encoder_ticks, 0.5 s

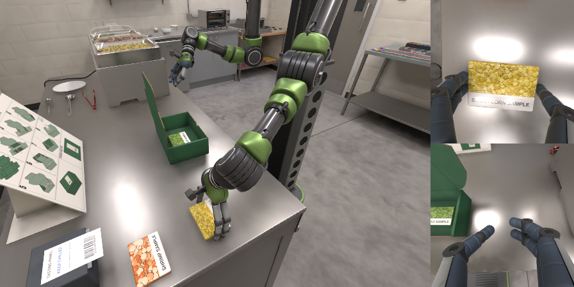R joints 20 -10 124 49 -94 70, 496 -249 171, 59 0 -81, 0 -100 0, 25, tips 0 -22 145, 12 20 146, -12 21 147. L joints 25 38 39 39 -87 54, 659 408 16, 21 2 -98, -1 -100 -2, 112, tips 0 65 145, 12 -64 147, -12 -64 146. Torso joints 780. Base. Camera 808 723 537, -39 -70 -60, -87 49 -1
2271,1932,3464,2609,984,2841,25,0,-22,145,12,20,146,-12,21,147,2337,2485,2488,2494,1053,2660,112,0,65,145,12,-64,147,-12,-64,146,780,0,0,2048

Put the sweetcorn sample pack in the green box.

2271,1932,3464,2610,983,2841,26,0,-21,146,12,20,146,-12,22,147,2336,2463,2554,2495,1018,2690,96,0,53,148,12,-54,149,-12,-54,149,780,0,0,2048
